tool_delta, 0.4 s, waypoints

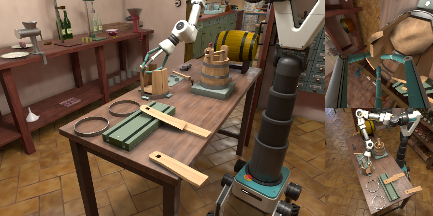R -94 375 1199, -69 70 -16, 54 35 -77, 37, tips 0 -29 199, 12 6 196, -28 16 200. Base. Camera 517, 0 45 89, 100 0 0

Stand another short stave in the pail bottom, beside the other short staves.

R506504506496506501503t500498500i501501500m499501500 B500500500
